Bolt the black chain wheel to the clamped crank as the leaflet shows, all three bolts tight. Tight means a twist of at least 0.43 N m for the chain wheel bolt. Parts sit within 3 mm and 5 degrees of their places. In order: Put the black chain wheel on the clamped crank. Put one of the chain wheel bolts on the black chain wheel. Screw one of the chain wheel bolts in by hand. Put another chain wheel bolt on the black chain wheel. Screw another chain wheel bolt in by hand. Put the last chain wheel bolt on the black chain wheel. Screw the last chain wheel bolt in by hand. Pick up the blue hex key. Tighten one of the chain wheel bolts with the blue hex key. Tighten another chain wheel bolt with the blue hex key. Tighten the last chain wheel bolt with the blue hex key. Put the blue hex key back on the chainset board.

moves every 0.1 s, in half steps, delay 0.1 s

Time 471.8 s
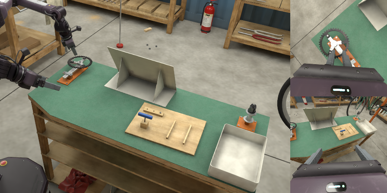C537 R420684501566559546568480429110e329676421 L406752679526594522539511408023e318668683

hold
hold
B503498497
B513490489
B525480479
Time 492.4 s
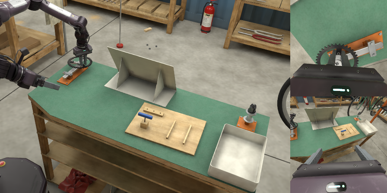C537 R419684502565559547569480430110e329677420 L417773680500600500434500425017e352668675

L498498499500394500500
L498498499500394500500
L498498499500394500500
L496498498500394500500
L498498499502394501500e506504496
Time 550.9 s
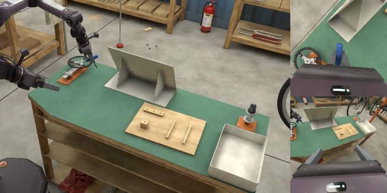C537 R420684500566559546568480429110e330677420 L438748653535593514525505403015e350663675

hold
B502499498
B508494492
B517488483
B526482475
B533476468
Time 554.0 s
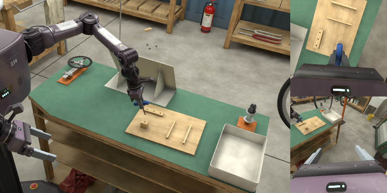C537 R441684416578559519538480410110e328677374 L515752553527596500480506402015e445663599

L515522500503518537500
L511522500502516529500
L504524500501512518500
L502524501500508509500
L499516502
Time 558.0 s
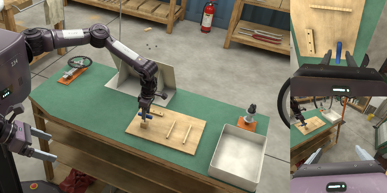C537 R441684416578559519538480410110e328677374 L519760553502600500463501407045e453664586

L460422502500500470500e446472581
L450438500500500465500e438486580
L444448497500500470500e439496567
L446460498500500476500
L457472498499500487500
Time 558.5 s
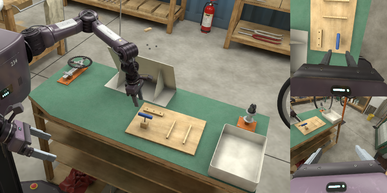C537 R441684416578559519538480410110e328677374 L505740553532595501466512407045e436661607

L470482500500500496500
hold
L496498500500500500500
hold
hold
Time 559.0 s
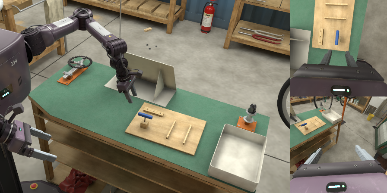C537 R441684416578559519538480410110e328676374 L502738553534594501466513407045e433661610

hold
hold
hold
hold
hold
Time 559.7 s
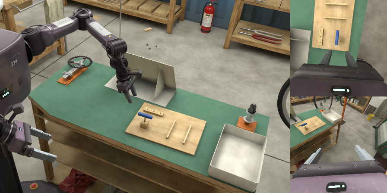C537 R441684416578559519538480410110e328677374 L502738553534594501466513407045e433661610

done
